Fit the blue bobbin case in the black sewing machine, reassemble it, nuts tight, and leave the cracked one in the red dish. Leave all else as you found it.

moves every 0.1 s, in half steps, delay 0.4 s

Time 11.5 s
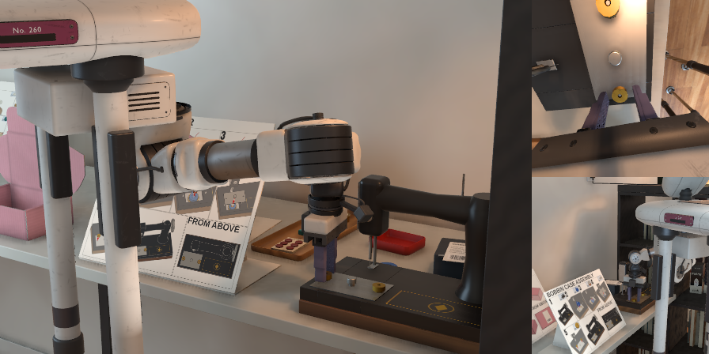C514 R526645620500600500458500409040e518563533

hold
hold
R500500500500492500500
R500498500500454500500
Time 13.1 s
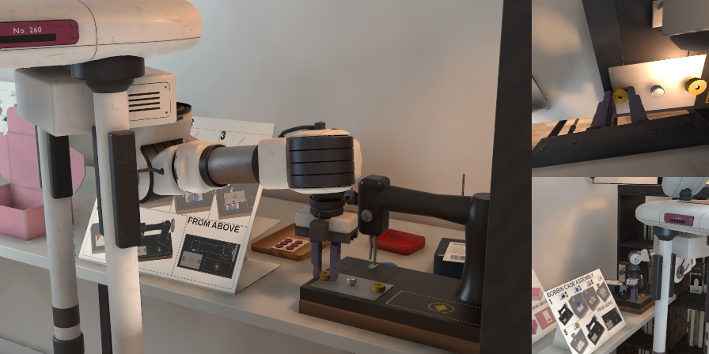C514 R526646620500600500594500465024e518566532

R500494500500382500500
R498494500500380500500e500498502
R498494500500388500500
R498494500500428500500
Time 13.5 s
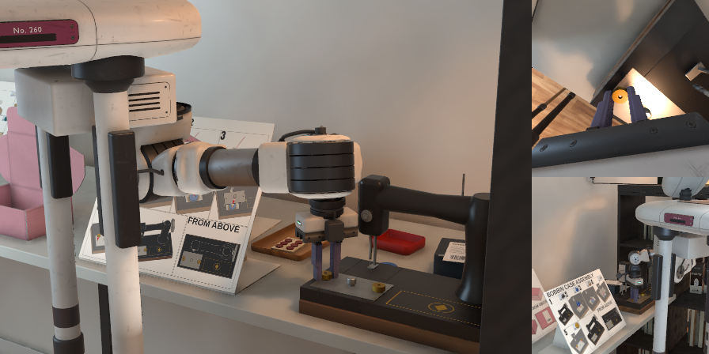C514 R526646620499600500589500545024e518567532

R498494500500470500500
hold
hold
R498494500500500500510
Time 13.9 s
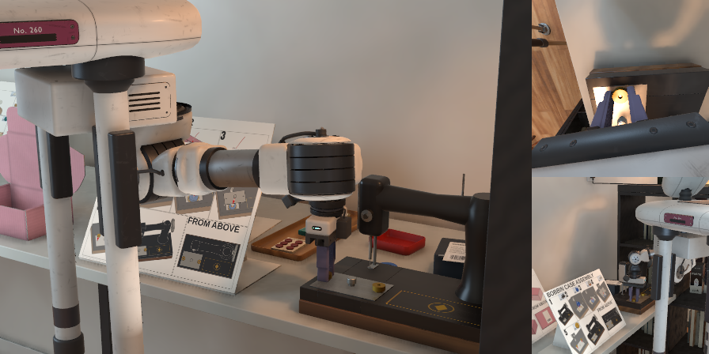C514 R526646620500600500531500595024e518568532

R498494500500500500509
hold
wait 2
R500500498
R502502498500508500500
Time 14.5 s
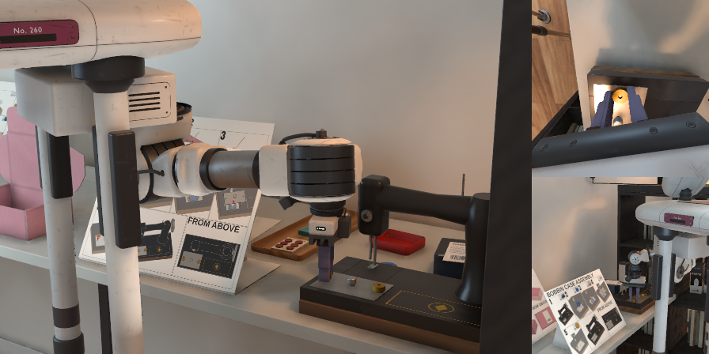C514 R526646620500600500525500597024e518569532

R500502500500546500500e500492502
R500502500500590500500
R500502500500614500500
R502502500500618500500e500498500
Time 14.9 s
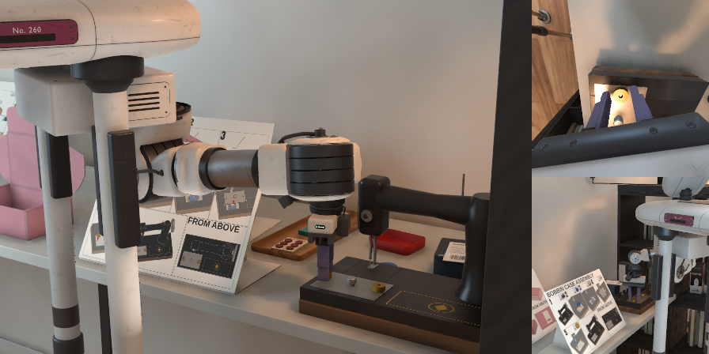C514 R526645620500600500526500597033e518568532

R500502500500618500500
R500502500500618500500e500492502
R500502500502618500500
R500500500500618500500e500492500
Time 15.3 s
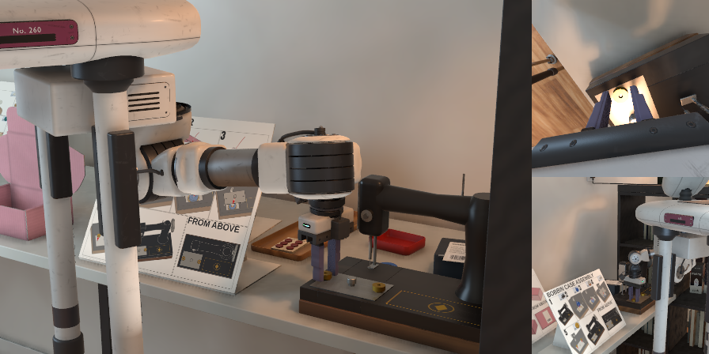C514 R526645620500600500583500556033e518568532

R500500500500618500500
R500500500500618500500e500492502
R500500500500620500500
R500500500500620500500e500492502
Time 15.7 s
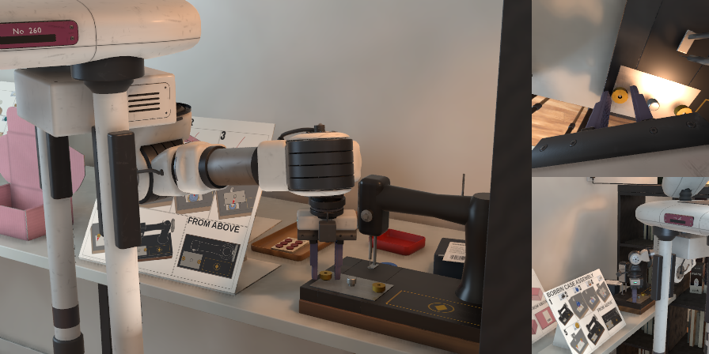C514 R526646620500600500599500487033e518567532

R500500500500618500500
R500500500502618500500e498492500
R500500500502618500500
R500500500500610500468
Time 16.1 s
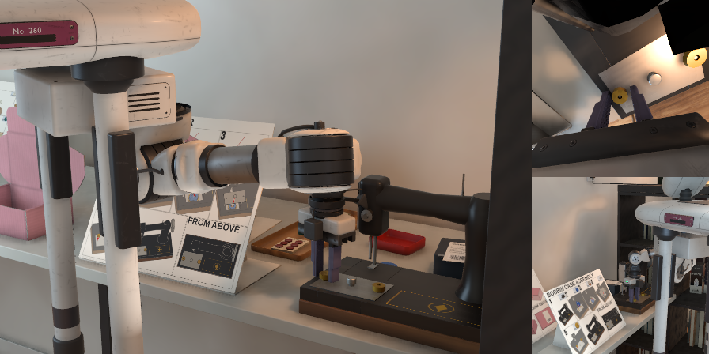C514 R526646620500600500557500418033e518566532

R500500500500572500500e500494502
R500498500500530500500
R500500500
hold
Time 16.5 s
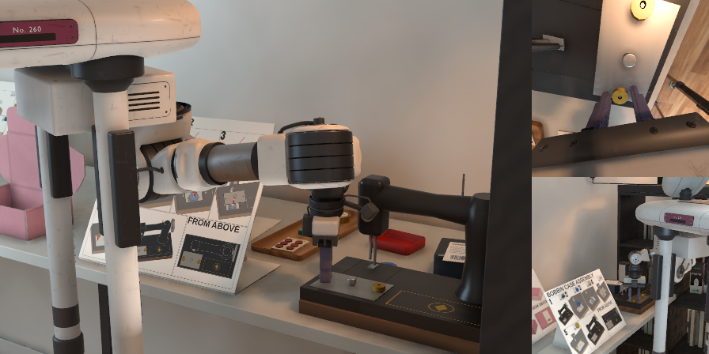C514 R526646620500600500478500402033e518564532

hold
R500500500500492500500
R500500500500454500500
R500498500500412500500e500506500
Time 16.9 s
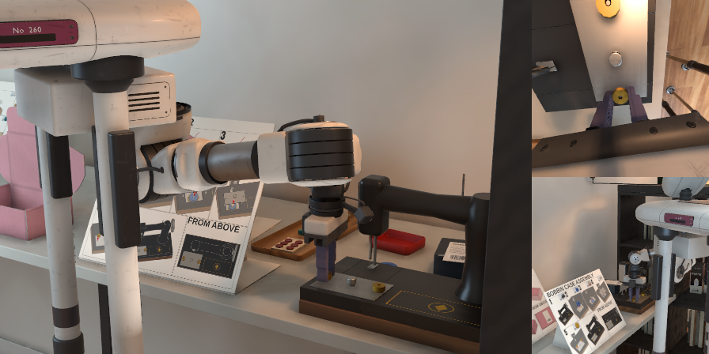C514 R526646620500600500457500410024e518564533

R500498500500386500500
R500496500500382500500e498502496
R500496498500382500500
R500494498500382500500e498502498
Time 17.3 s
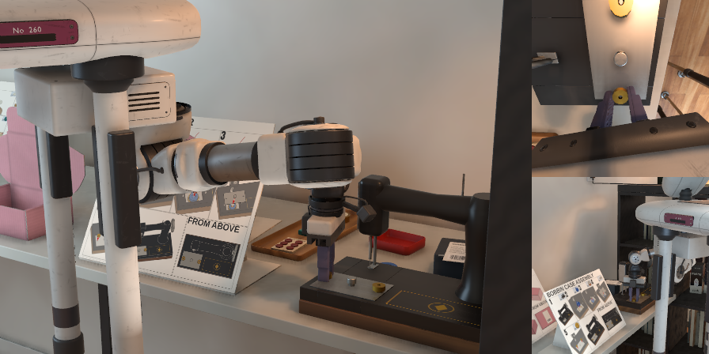C514 R526646620500600500486500401024e518564532

R500494498498382498500
R500494498500382498500e498500500
R500494498500380500500
R500494498498380500500e500500498
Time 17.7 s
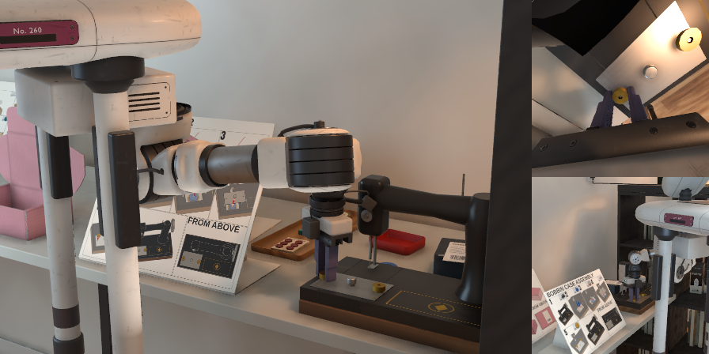C514 R526646620500600500555501417024e518565532

R500494498498382500500
R500494498498382500500e502500502
R500496498500382498500
R500496498500382498500e498498500
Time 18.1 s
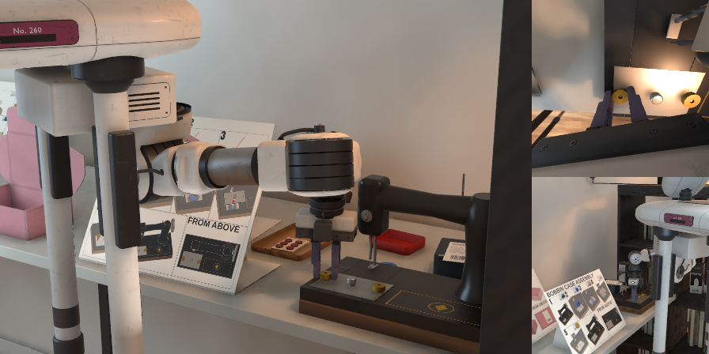C514 R526646620500600501599500485024e518567532

R500496498498382498500
R500496498498388498500
R500496498500426500500
R502496498500470500500
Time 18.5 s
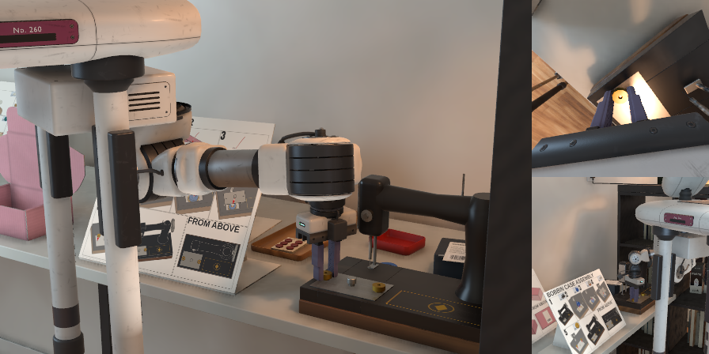C514 R526646620500600501578500562024e518568531

hold
hold
R500496498500502500510
R500496498500502500508
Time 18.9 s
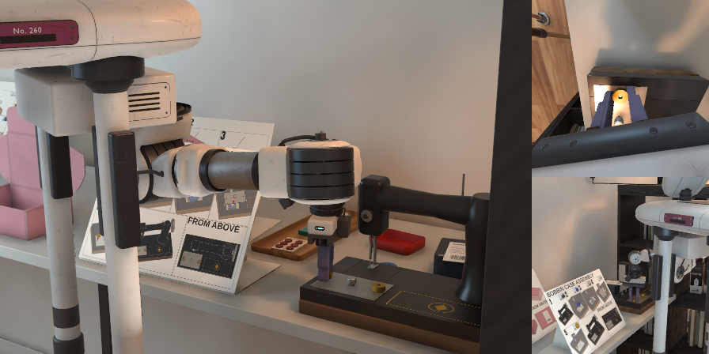C514 R526646620500600500526500597024e518569531

hold
hold
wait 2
R500500500500524500500e500490504
R500502500500568500500
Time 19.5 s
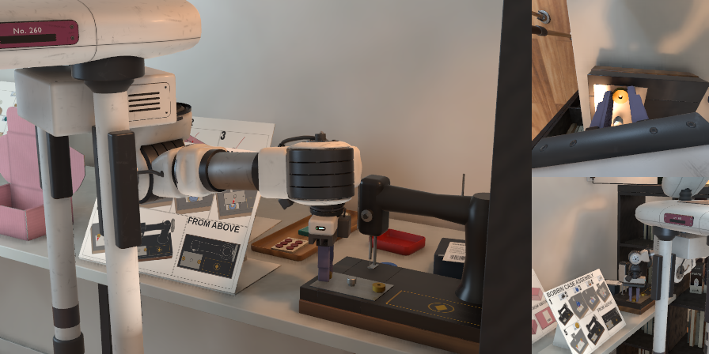C514 R526645620500600500525500597031e518570531

R500502500500604500500
R500502502500618500500e502496502
R502502500500618500500
R500502500500618500500e500492500
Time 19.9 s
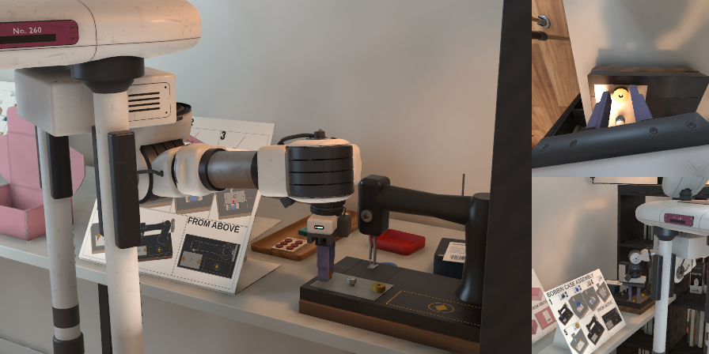C514 R526645619500600500544500590032e518568531

R500502500500618500500
R500500500500618500500e500492500
R500500500502618500500
R500500500502620500500e498494500
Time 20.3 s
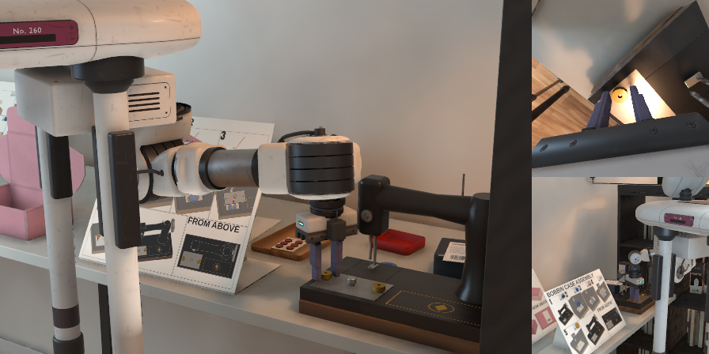C514 R526646620500600500592500538032e518568532

R500500500500620500500
R500500500500618500500e502490506
R500500500500618500500
R500500500502618500500e498492500
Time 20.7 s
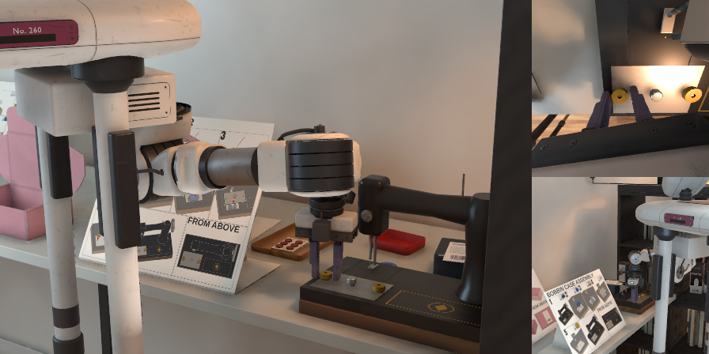C514 R526646620500600500591500458032e518567532

R500500500502618500500
R500500500500618500500e500492500
R500500500500594500468
R500500500500550500500
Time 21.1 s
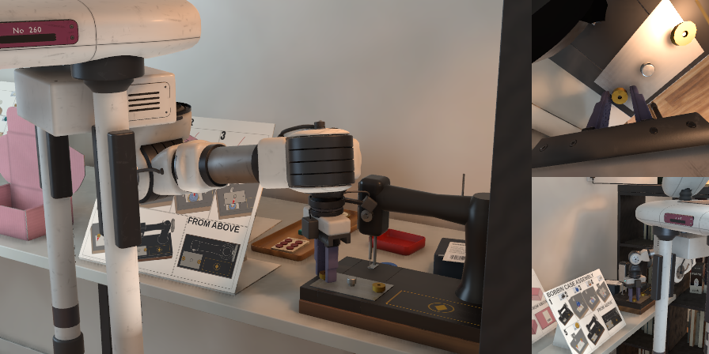C514 R526646620500600500529500404032e518566532

hold
hold
hold
hold
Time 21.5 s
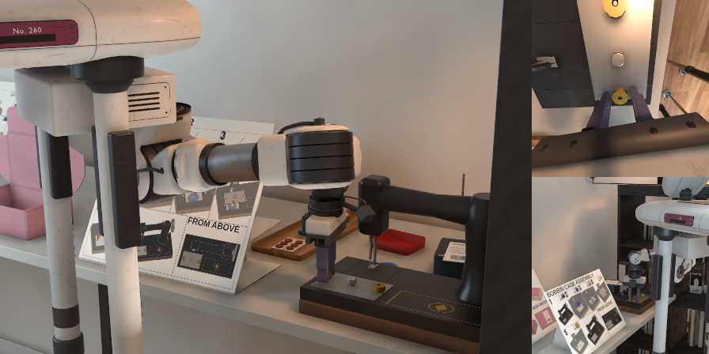C514 R526646619500600500458500409032e518565533

R500498500500476500500
R500498500500432500500e500500502
R500498500500396500500
R500496500500382500500e498500498
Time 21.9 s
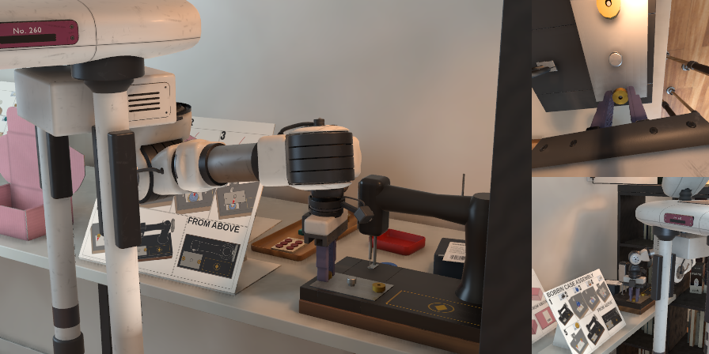C514 R526646620500600500458500409023e518565532

R498496498498382500500
R498494498498382500500
R498494498498382500500e500504498
R500494498498380500500
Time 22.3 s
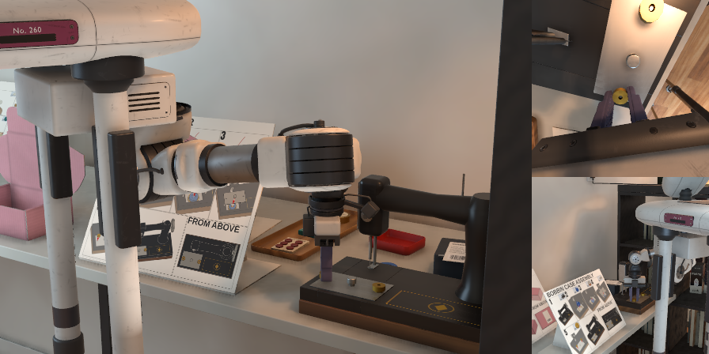C514 R526646620500600500507500400023e518565532

R500494498498382500500e500500498
R500494498498382500500
R500494498498382500500e500498498
R500494498498382498500
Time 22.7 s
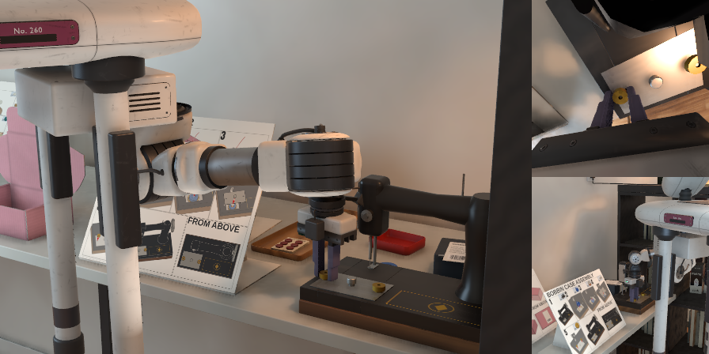C514 R526646620500600501578500438023e518567532

R500494498498382498500e500496500
R500494498500380498500
R502494498500380500500e498500496
R502494498500382498500
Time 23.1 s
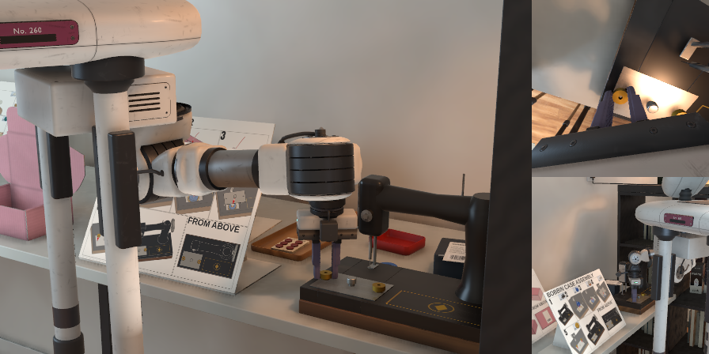C514 R526646620499600500599501515023e518568532

R502494498500406498500
R502494498500450498500
hold
hold
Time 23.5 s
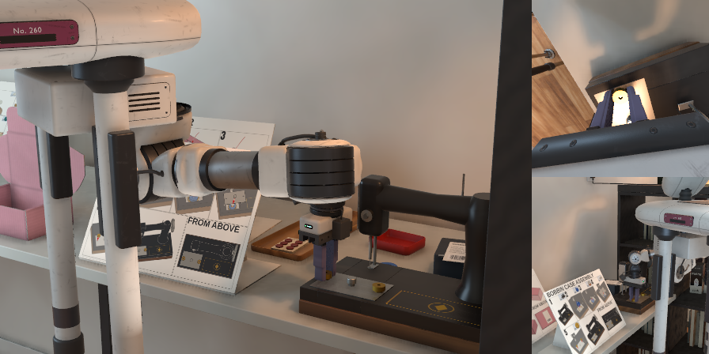C514 R526646620499600500555500584023e518569531

hold
R502494498500502498510
R502494498500502498509
hold
